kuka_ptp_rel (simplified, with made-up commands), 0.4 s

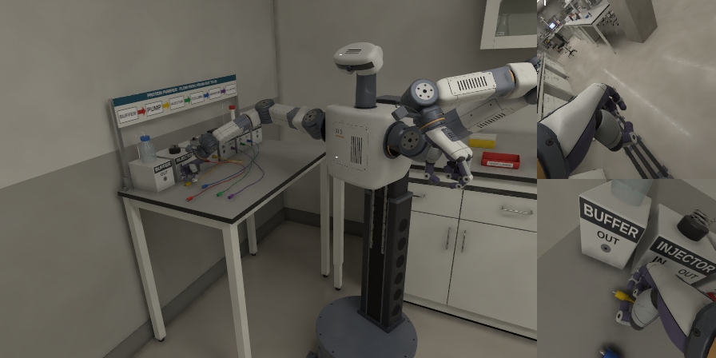R joints 47 94 -65 91 -125 52 -86, 466 -681 935, 24 8 -97, 29 -96 -1, 13, tips 17 27 106, 17 67 108, 6 43 74, -10 40 66, -22 39 60. L joints 27 129 -3 134 -79 100 -58, 303 439 1193, 9 -1 -100, 0 -100 1, 13, tips 17 -27 107, 18 -67 108, 7 -44 74, -10 -40 66, -21 -39 60. Torso joints 703. Base. Camera 1082 827 1546, -54 -76 -37, -80 60 -6

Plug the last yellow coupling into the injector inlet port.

R: PTP_REL {A1 -1.07, A2 -1.31, A3 -0.81, A4 -1.06, A5 -1.45, A6 -1.36, A7 1.56}
R: GRIP(12.8)
L: PTP_REL {A1 -0.56, A2 0.08, A3 0.44, A4 -0.11, A5 0.10, A6 -0.05, A7 0.19}
L: GRIP(13.6)
